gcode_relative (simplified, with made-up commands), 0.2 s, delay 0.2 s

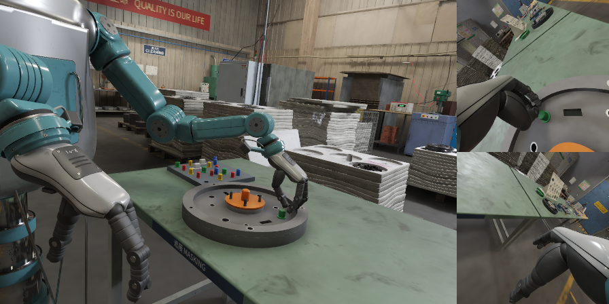R 474 -206 137, 0 0 -100, 100 0 0, 96, tips 15 -12 123, 21 106 124, 4 106 125. L 622 286 61, -1 0 -100, -99 12 1, 0, tips 14 -43 118, 25 -58 126, 4 -56 123. Base. Camera 693 -434 342, -31 93 -21, 94 34 9

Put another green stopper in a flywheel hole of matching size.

T2 G91 G1 X-20.8 Y23.3 Z5.3 A0.0 B0.0 C0.3 S34.6
T2 M100 (thumb) 0.0 -2.2 0.3
T2 M100 (index) -1.9 1.9 -0.5
T2 M100 (middle) 0.4 1.1 -1.0
